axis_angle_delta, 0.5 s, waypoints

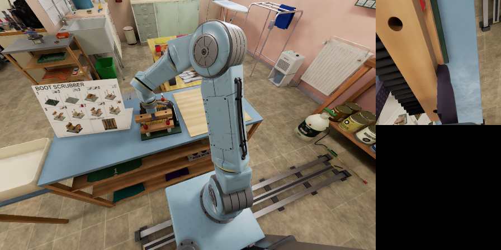R 482 180 172, 0 0 -100, -100 7 0, 59. Base. Head -19 52. Camera 12 160 665, 59 -20 -78, -32 -95 0

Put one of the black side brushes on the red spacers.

position: 0.0 0.0 -1.0; rotation: -0.20 -0.69 -0.69 0.1; gripper: 4.9
base: 0.0 0.0 0.0
